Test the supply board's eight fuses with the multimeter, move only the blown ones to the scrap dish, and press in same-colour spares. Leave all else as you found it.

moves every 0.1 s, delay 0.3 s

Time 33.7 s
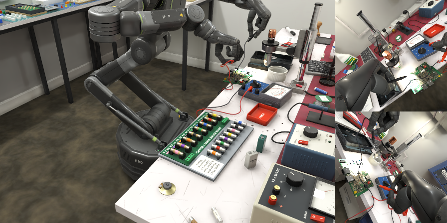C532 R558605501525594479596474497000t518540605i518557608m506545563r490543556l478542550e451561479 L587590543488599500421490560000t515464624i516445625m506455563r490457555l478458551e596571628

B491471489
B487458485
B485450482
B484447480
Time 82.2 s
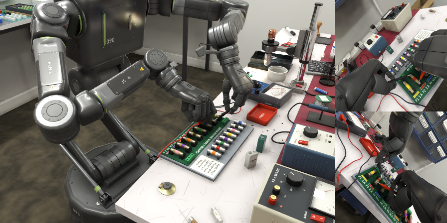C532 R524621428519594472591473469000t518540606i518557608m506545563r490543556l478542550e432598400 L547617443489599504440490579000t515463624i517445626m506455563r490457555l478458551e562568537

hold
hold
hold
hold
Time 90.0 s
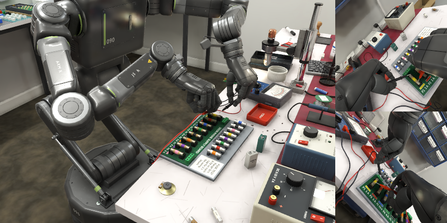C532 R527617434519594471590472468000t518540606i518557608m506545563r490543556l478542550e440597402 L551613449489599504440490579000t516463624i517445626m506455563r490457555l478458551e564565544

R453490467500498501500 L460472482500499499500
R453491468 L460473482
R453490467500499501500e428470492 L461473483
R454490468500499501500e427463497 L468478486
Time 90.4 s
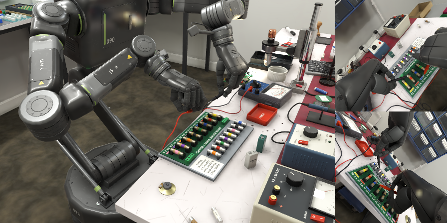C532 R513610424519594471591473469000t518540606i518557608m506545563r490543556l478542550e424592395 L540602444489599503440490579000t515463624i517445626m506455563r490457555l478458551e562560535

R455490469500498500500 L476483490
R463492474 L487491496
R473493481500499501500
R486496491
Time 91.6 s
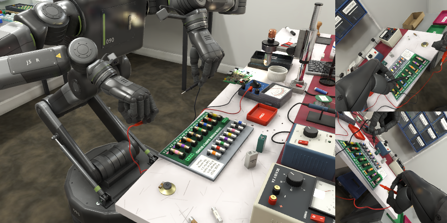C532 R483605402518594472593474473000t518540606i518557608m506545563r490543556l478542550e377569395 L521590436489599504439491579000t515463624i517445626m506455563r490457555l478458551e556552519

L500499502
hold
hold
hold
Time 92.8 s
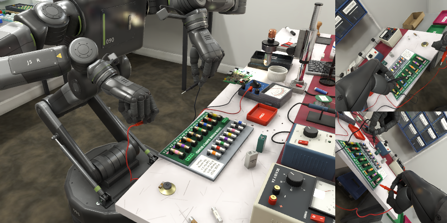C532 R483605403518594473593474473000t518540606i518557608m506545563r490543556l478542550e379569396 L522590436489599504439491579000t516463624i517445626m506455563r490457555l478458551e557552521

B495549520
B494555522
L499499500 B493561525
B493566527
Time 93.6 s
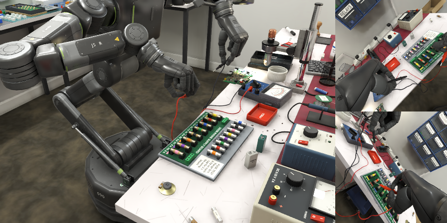C532 R518605444521594475595474484000t518540606i518557608m506545563r490543556l478542550e417570427 L552590482488599502430491571000t516463624i517445626m506455563r490457555l478458551e579552574

B493566527
B493561525
B494556523
B495549520
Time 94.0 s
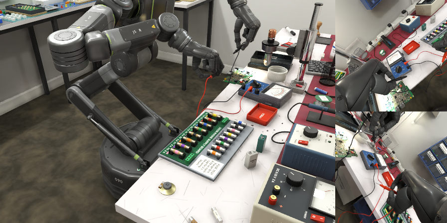C532 R537605473523594476596474491000t518540606i518557608m506545563r490543556l478542550e435569445 L569590513488599501425491565000t516463624i517445626m506455563r490457555l478458551e587552601

B496539516
B497531512
B498521508
B499511504
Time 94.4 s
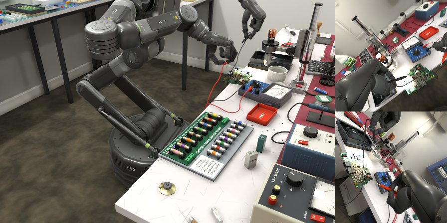C532 R553605500524594478597474497000t518540606i518557608m506545563r490543556l478542550e453569465 L582590543488599500421491560000t516463624i517445626m506455563r490457555l478458551e594552631

hold
R499500498501500499500
R499499499
hold
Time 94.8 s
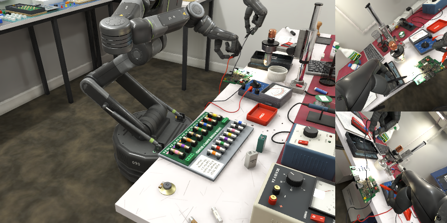C532 R559605512525594478597474500000t518540606i518557608m506545563r490543556l478542550e459569474 L587590555488599499419491558000t516463624i517445626m506455563r490457555l478458551e596552644

hold
hold
hold
hold
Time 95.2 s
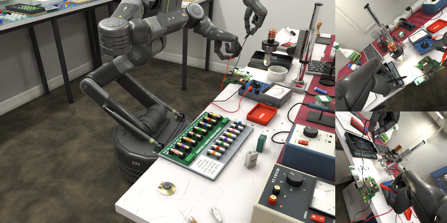C532 R559605511526594479596474500000t518540606i518557608m506545563r490543556l478542550e459569474 L586590553488599500419490558000t516463624i517445626m506455563r490457555l478458551e596552643

hold
hold
hold
hold
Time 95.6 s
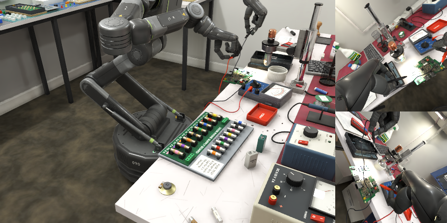C532 R559605511526594479596473500000t518540606i518557608m506545563r490543556l478542550e459569474 L586590554488599500419491558000t516463624i517445626m506455563r490457555l478458551e596552643

hold
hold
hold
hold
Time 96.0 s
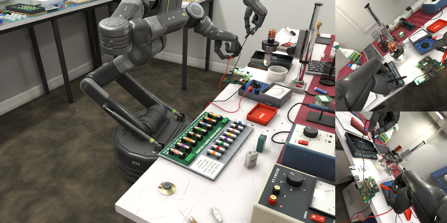C532 R559605511526594479596474500000t518540606i518557608m506545563r490543556l478542550e459569474 L586590554488599500419491558000t516463624i517445626m506455563r490457555l478458551e596552643

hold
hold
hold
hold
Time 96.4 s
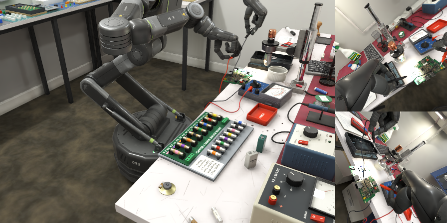C532 R559605511526594479596474500000t518540606i518557608m506545563r490543556l478542550e459569474 L586590554488599500419491558000t516463624i517445626m506455563r490457555l478458551e596552643

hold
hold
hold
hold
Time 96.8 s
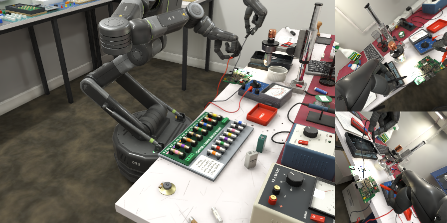C532 R559605511526594479596474500000t518540606i518557608m506545563r490543556l478542550e459569474 L586590554488599500419491558000t516463624i517445626m506455563r490457555l478458551e596552643

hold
L501506498498497499500
L503515494495493497500
L504526490492489495500
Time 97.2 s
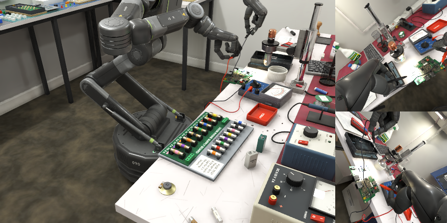C532 R559605511526594479596474500000t518540606i518557608m506545563r490543556l478542550e459569474 L586590554488599500419491558000t516463624i517445626m506455563r490457555l478458551e596552643

L506532487491486494500
L507536485490485494500
L507536485490485494500
L507533487491488495500e495522487
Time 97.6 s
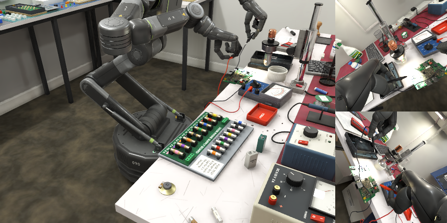C532 R559605511526594479596474500000t518540606i518557608m506545563r490543556l478542550e459569474 L588596551492599493414497551000t516463624i517445626m506455563r490457555l478458551e596556642

L508528489494491496500e495517489
L509523491496495498500e496513492
L509519493
L508515495
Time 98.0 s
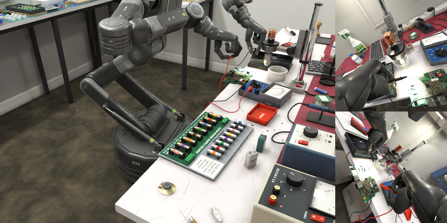C532 R559605511526594479596474500000t518540606i518557608m506545563r490543556l478542550e459569474 L591610544502598480406509533000t516463624i517445626m506455563r490457555l478458551e595566637

L505510497
hold
L500500501
hold
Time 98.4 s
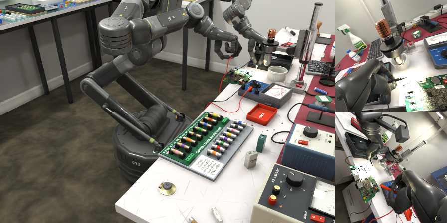C532 R559605511526594479596474500000t518540606i518557608m506545563r490543556l478542550e459569474 L595619540505597477405511529000t516463624i517445626m506455563r490457555l478458551e593572635

hold
L500499501
hold
hold
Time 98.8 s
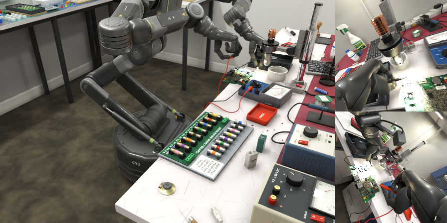C532 R559605511526594479596474500000t518540606i518557608m506545563r490543556l478542550e459569474 L595620540505597477405511529000t516463624i517445626m506455563r490457555l478458551e593572635

hold
hold
hold
hold
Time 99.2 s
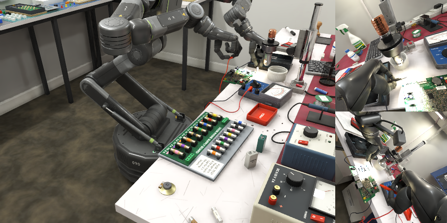C532 R559605511526594479596474500000t518540606i518557608m506545563r490543556l478542550e459569474 L596620540505597477405511529000t516463624i517445626m506455563r490457555l478458551e593572635

hold
hold
hold
hold
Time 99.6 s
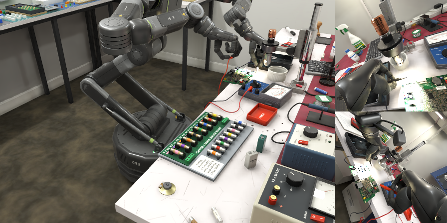C532 R559605511526594479596474500000t518540606i518557608m506545563r490543556l478542550e459569474 L595620540505597477405511529000t516463624i517445626m506455563r490457555l478458551e593572635

hold
hold
hold
hold
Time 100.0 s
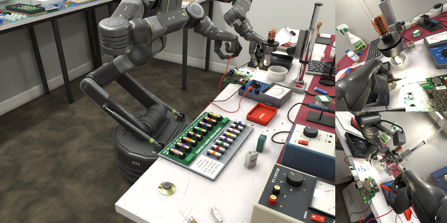C532 R559605511526594479596474500000t518540606i518557608m506545563r490543556l478542550e459569474 L595620540505597477405511529000t516463624i517445626m506455563r490457555l478458551e593572635

hold
hold
hold
hold
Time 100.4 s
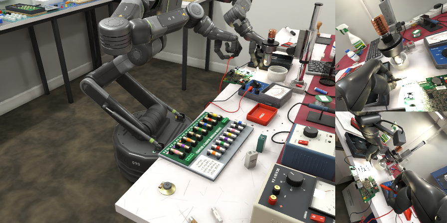C532 R559605511526594479596474500000t518540606i518557608m506545563r490543556l478542550e459569474 L595620540505597477405511529000t516463624i517445626m506455563r490457555l478458551e593572635

hold
L500500501
L500502501499499500500
L500505502
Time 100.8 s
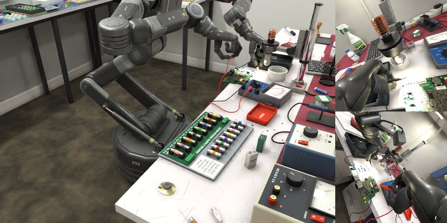C532 R559605511526594479596474500000t518540606i518557608m506545563r490543556l478542550e459569474 L595620540505597477405511529000t516463624i517445626m506455563r490457555l478458551e593572635

L499507502499499500500
L500507501
L500507501499499500500
L500506501
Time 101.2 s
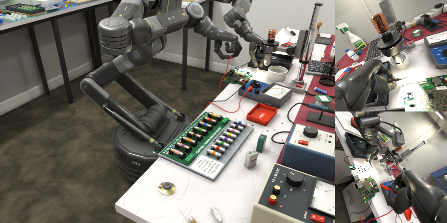C532 R559605511526594479596474500000t518540606i518557608m506545563r490543556l478542550e459569474 L596621540505597476405512528000t516463624i517445626m506455563r490457555l478458551e593573635

L499504501499499500500
L500501501
L499500501499500499500
hold
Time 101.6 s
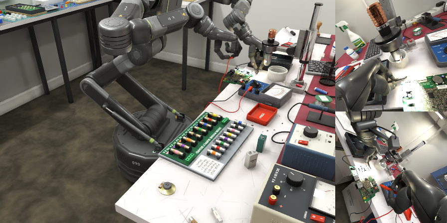C532 R559605511526594479596474500000t518540606i518557608m506545563r490543556l478542550e459569474 L596625540505597475404512527000t516463624i517445626m506455563r490457555l478458551e592575635

hold
hold
Lt501496499i500504498
Lt500501500i500501500
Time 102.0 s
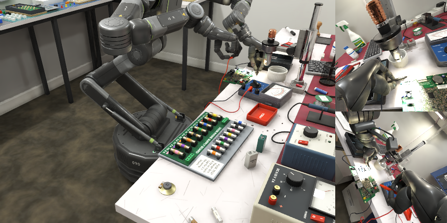C532 R559605511526594479596474500000t518540606i518557608m506545563r490543556l478542550e459569474 L596625540506597475404513526000t516463624i517445626m506455563r490457555l478458551e592576635

Li500499500
Lt500501500i500498500
Lt500502500i500498500
Lt500503500i500497500
Lt501504500i500496500
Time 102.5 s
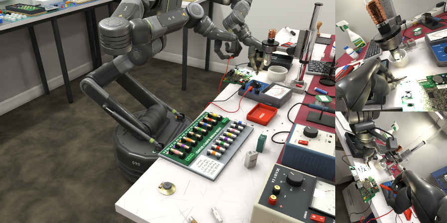C532 R559605511526594479596474500000t518540606i518557608m506545563r490543556l478542550e459569474 L596625540506597475404513526000t515465624i517444626m506455563r490457555l478458551e592576635

Lt500502500i499496500m500502503r500502504l501501504
Li499497500m500502505r500501503l500501503
Lm500501508r500502507l501502506
L500497501i499499500r500501504l500501503
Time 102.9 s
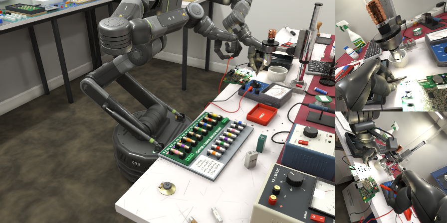C532 R559605511526594479596474500000t518540606i518557608m506545563r490543556l478542550e459569474 L596625540506597475404513526004t515468624i517441626m506455563r490457555l478458551e592576635

L500495501m500500504
L500490501m500500502r500500502l500500502
L499485502m500500502
L499482502m500500502r500500502e502488499
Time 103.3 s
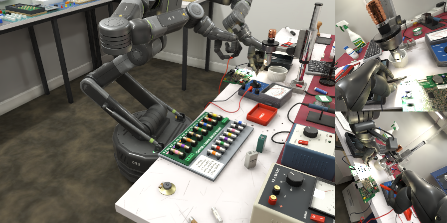C532 R559605511526594479596474500000t518540606i518557608m506545563r490543556l478542550e459569474 L596625540506597475404513526006t515468624i516438626m506457571r490459562l478461556e592576635

L500484501m500499502r500500502l501500502
L500489501
L499494501r500500502
L499497501
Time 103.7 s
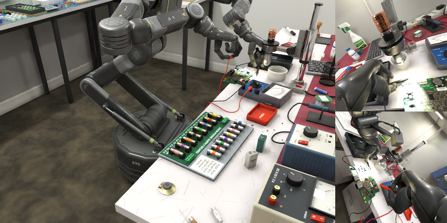C532 R559605511526594479596474500000t518540606i518557608m506545563r490543556l478542550e459569474 L596620540506597474404513526006t515468624i515437626m507457573r490459564l478461558e593573635

hold
hold
R502500504502504501500 L494492505500501500500
R505502507505509501500 L489485510500502500500
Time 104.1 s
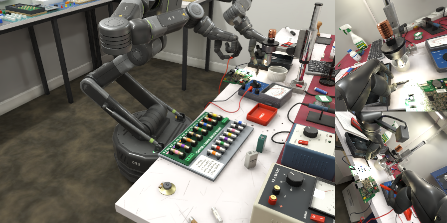C532 R559605511526594479596474500000t518540606i518557608m506545563r490543556l478542550e459569474 L596618540506597475404513526006t515468624i515437626m507456574r490459566l479461560e593571635

R509505511509514502500 L486479517501505500500
R511507513511519503500 L485479521502509499500
R512508515512521504500 L487483523504514499500
R513508515512521504500 L489489524505517499500e507486529
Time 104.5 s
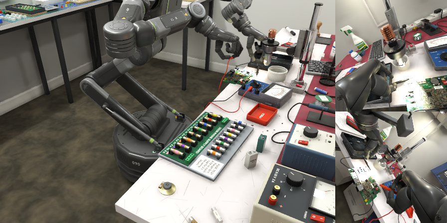C532 R561606513522596483596475487000t518540606i518557608m506545563r490543556l478542550e465574474 L592613543505597475405513530006t515468624i515437626m507456574r490459566l479461560e594569638

R513508514512521504500 L492493524505519499500e505487531
R512508514513521504500 L492494524504520498500e504489533
R511508514513521504500 L493494524504519498500
R511509514512521504500 L493494524505519499500
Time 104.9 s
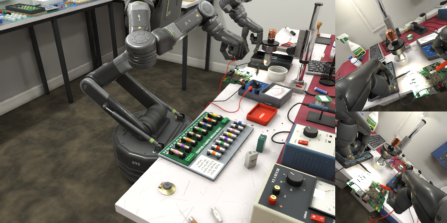C532 R565610518515599493590484461000t518540606i518557608m506545563r490543556l478542550e478581476 L588609552502598479412512547006t515468624i515437626m507456574r490459566l479461560e596565645

R512508514511520503500 L493493524505519499500
R512509512511518503500 L493493524504519499500
R511511509509516503500e519511512 L492494524504519499500
R510513505507512502500e513508509 L492494524505520498500
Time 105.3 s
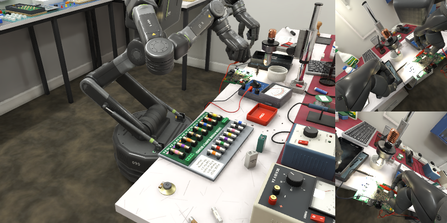C532 R570614524509599508575498434000t518540606i518557608m506545563r490543556l478542550e492589481 L585607561500599485429510569006t515468624i515437626m507456574r490459566l479461560e597561658

R510514501504508501500e506507506 L492494524505520498500
R509515497502504501500 L492494523505519499500
R508513496 L492493523505519499500
R505510497 L492494523504519499500
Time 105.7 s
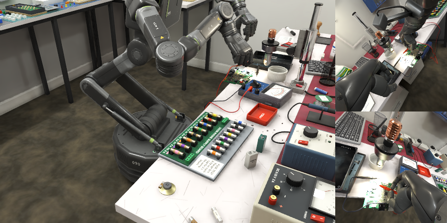C532 R574618527509598518560509421000t517540606i518557608m506545563r490543556l478542550e501594486 L582605571499600492450507586006t515468624i515437626m507456574r490459566l479461560e596558670

R502505498500500499500 L494495519503516499500
L495496514503511499500e496493512
L497498507502506499500
L498498503
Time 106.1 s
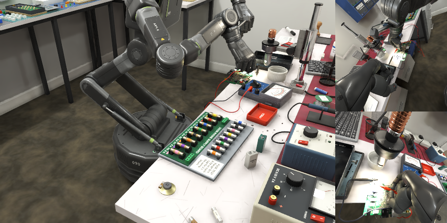C532 R577624526509598519559510420000t517540606i518557608m506545563r490543556l478542550e500596487 L580602581500600498477502597006t515468624i515437626m507456574r490459566l479461560e593554682

R500499500
hold
hold
hold
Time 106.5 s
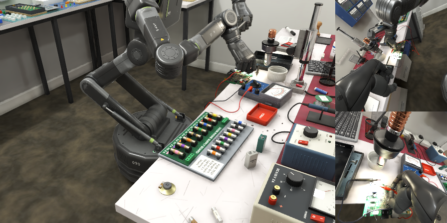C532 R577624526509598519558510420000t517540606i518557608m506545563r490543556l478542550e500596487 L579602583501600500482500598006t515468624i515437626m507456574r490459566l479461560e593553684

hold
hold
R499498500 L499500500
hold
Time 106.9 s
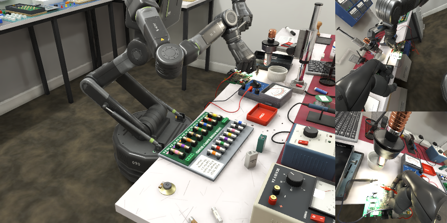C532 R578624526509598519558510420000t517540606i518557608m506545563r490543556l478542550e500596487 L579602583500600500482500598006t515468624i515437626m507456574r490459566l479461560e593553684

hold
L500499500
hold
hold
R499501500
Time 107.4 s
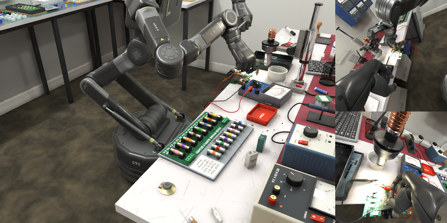C532 R577624526509598519559510420000t517540606i518557608m506545563r490543556l478542550e500596487 L579602583500600500482500598006t515468624i515437626m507456574r490459566l479461560e593553683

R499503500500501500500
R499506500501502500500
R499507501501503500500
R499507501501503500500
R499507501500503500500
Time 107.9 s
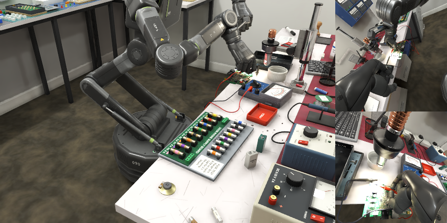C532 R577625525509598519558510419000t517540606i518557608m506545563r490543556l478542550e500596487 L579602583500600500482500598006t515468624i515437626m507456574r490459566l479461560e593553683

R499506500
R499504500
R499502500500501500500
hold
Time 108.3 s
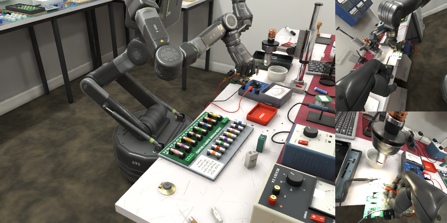C532 R577628526510598520555511417000t517540606i518557608m506545563r490543556l478542550e500598488 L579602583500600500482500598006t515468624i515437626m507456574r490459566l479461560e593553683

hold
hold
hold
hold
